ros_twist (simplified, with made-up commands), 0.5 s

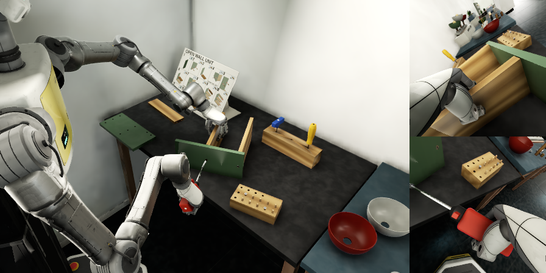R 459 -8 785, -30 30 -90, 76 -49 -42, 0, tips 17 39 129, 24 57 132, 6 49 131, -11 56 129. L 675 294 843, 5 -2 -100, -82 57 -5, 10, tips 16 -32 134, 27 -57 136, 6 -57 135, -11 -57 132. Base. Camera 313 -802 1736, 21 76 -61, 96 -26 0

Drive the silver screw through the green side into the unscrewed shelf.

right_twist: {linear: {x: -0.008, y: 0.010, z: 0.002}, angular: {x: -0.01, y: 0.02, z: -0.05}}
right_gripper: {position: 0.000}
right_thumb: {thumb_x: 0.000, thumb_y: 0.000, thumb_z: 0.000}
right_index: {index_x: 0.000, index_y: -0.003, index_z: -0.002}
right_middle: {middle_x: 0.000, middle_y: 0.000, middle_z: 0.000}
right_ring: {ring_x: 0.000, ring_y: 0.000, ring_z: 0.000}
left_twist: {linear: {x: 0.000, y: 0.000, z: 0.000}, angular: {x: 0.00, y: 0.00, z: 0.00}}
left_gripper: {position: 0.000}
left_thumb: {thumb_x: 0.000, thumb_y: 0.000, thumb_z: 0.000}
left_index: {index_x: 0.000, index_y: 0.000, index_z: 0.000}
left_middle: {middle_x: 0.000, middle_y: 0.000, middle_z: 0.000}
left_ring: {ring_x: 0.000, ring_y: 0.000, ring_z: 0.000}
cmd_vel: {linear: {x: 0.000, y: 0.000}, angular: {z: 0.000}}
